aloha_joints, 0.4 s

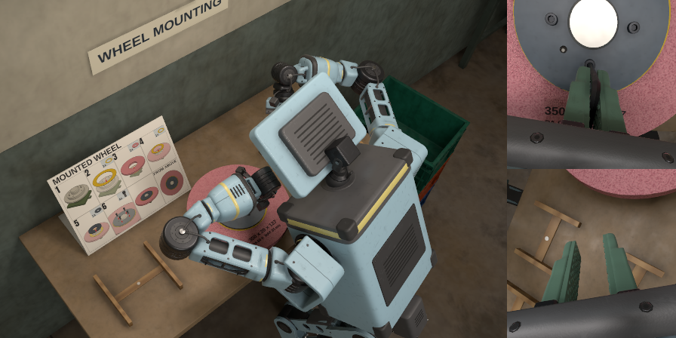R joints 122 52 -79 106 -53 93 -56, 423 -183 203, -36 41 -84, 88 46 -16, 24. L joints 135 33 -90 141 -91 85 -91, 346 90 158, 25 -8 -97, -33 -95 -1, 6. Torso joints 369. Base. Camera -182 931 1733, 31 -49 -81, -79 -61 6
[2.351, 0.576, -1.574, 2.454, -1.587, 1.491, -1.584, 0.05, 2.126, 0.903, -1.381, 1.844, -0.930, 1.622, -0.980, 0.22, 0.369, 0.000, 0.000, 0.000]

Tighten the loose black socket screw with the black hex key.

[2.345, 0.613, -1.571, 2.463, -1.588, 1.452, -1.729, 0.00, 2.126, 0.904, -1.381, 1.845, -0.929, 1.623, -0.981, 0.22, 0.369, 0.000, 0.000, 0.000]
